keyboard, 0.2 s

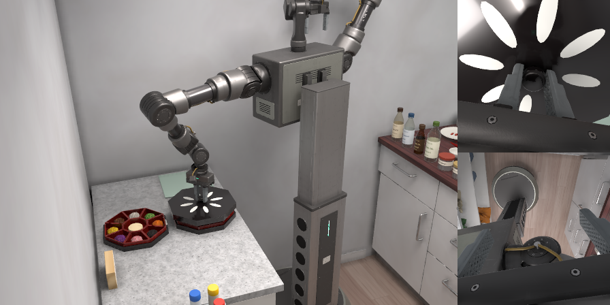R 391 398 2201, 0 100 1, 82 0 57, 110. L -148 989 1694, 0 100 0, -88 0 48, 27. Base. Camera 1936, -1 42 91, 100 3 0

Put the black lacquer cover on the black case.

L> d2 s1 x27
